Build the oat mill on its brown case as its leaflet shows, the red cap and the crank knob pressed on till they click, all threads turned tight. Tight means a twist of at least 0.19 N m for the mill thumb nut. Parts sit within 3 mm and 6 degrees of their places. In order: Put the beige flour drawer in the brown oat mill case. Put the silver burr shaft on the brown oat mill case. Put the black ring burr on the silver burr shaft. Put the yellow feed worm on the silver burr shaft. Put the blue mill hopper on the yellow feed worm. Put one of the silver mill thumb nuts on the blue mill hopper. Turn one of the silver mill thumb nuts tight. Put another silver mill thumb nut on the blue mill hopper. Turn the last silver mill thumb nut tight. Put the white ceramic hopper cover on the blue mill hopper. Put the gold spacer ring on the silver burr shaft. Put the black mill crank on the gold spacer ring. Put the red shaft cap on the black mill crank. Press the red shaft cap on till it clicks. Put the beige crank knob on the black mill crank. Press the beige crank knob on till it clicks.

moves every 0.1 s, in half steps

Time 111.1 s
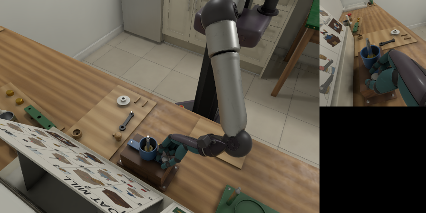C548 R508655332440571464448500586006t516532625i516562625m506544574r490540566l478539560e544569399

R540498498t501502499
R540498517t498499500
R541498527
R526498537i499492498
R501498542i500489497
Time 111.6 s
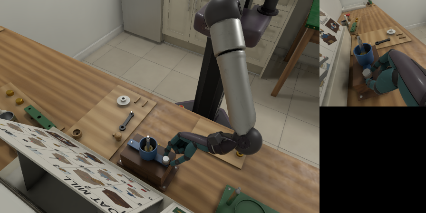C548 R515655336439571464448500585008t515532624i515565626m506544574r490540566l478539560e546567399

R475498529i501490497
R461498508i500498500
R457498489i499502501
R454500479t503503500
R469500468t506505500
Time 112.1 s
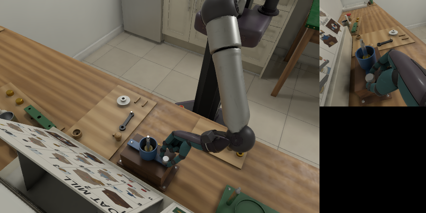C548 R509655335440571463448500585014t511524625i515561625m506544574r490540566l478539560e543566400

R494500463t507509499i500501500
R523498476t505510498
R538498498t501503499
R540498523t499499500
R541500533t498498501
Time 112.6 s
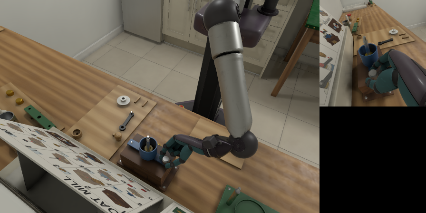C548 R511655333439571464449500586008t517533624i515568626m506544574r490540566l478539560e546569399

R533498528i500493499
Rt499499500i500491498
Ri500491498
hold
hold
hold
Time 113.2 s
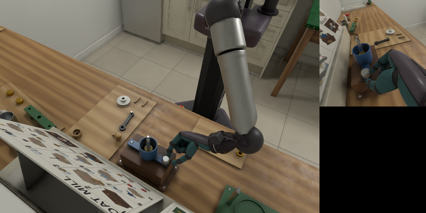C548 R515655336439571464448500586006t515531624i515561625m506544574r490540566l478539560e546566399

R491498513
R481498522
R470498517
R464498502i500501500
R461500490i499503501
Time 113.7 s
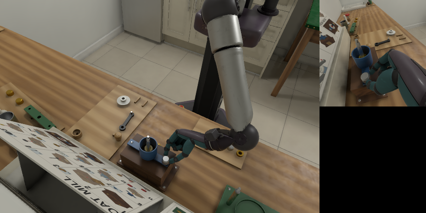C548 R513654338440571463448500585007t514529624i516559624m506544574r490540566l478539560e544565400

R458500481t503504500
R473502473i500502501
R495500469t505510499i500501500
R520498482t503509499
R536498500t501502500
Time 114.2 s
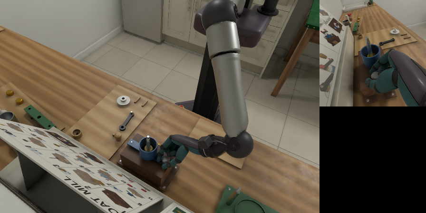C548 R508655333440571464448500586005t516532624i516562625m506544574r490540566l478539560e545570399

R538498516t499498500
R540500524
R525500533i500493499
R504498537i500490498
R479498526i501490498
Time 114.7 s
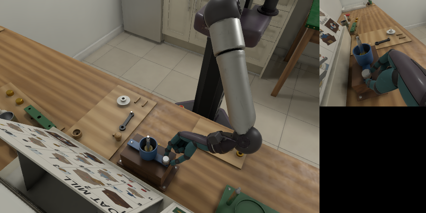C548 R515655337439571463448500585007t515531624i515563626m506544574r490540566l478539560e545566399

R463498506i500497499
R459500489i500501500
R458500481i499503501
R473502473t504506499
R495498469t505509499
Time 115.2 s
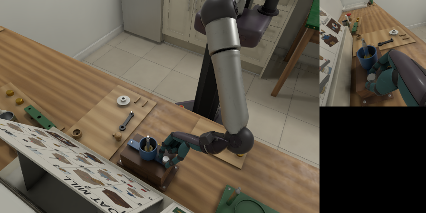C548 R509655335440571463448500585013t512525625i515562626m506544574r490540566l478539560e543567400

R520498482t503509499
R534498500t501503500
R536498518t499499500
R537500528
R532500524t499498500i500494498
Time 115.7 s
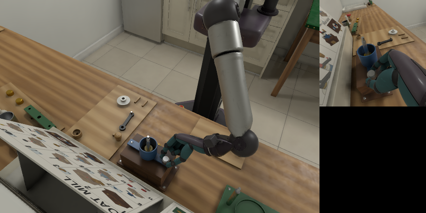C548 R512655334439571464448499586009t516532624i515569627m506544574r490540566l478539560e546568399

R521500514i500492497
Ri501492497
Ri501494498
hold
hold
Rt500494500i500503500
